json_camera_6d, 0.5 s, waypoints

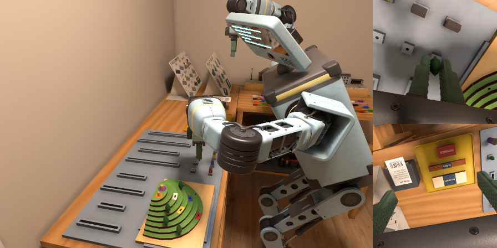R 235 -360 1217, 2 89 45, -23 45 -86, 110. L 50 119 954, 3 89 46, -6 46 -88, 15. Base. Camera 635, -2 -89 -46
{"right": {"position": [0.235, -0.360, 1.217], "rotation": [0.973, 0.086, -0.215, -0.231, 0.447, -0.864], "gripper": 0.110}, "left": {"position": [0.050, 0.119, 0.954], "rotation": [0.998, 0.006, -0.067, -0.062, 0.462, -0.885], "gripper": 0.015}, "base": [0.000, 0.000, 0.000]}

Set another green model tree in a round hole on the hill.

{"right": {"position": [0.235, -0.360, 1.217], "rotation": [0.973, 0.085, -0.215, -0.231, 0.448, -0.864], "gripper": 0.110}, "left": {"position": [0.036, 0.169, 0.850], "rotation": [0.998, 0.006, -0.066, -0.061, 0.458, -0.887], "gripper": 0.011}, "base": [0.000, 0.000, 0.000]}
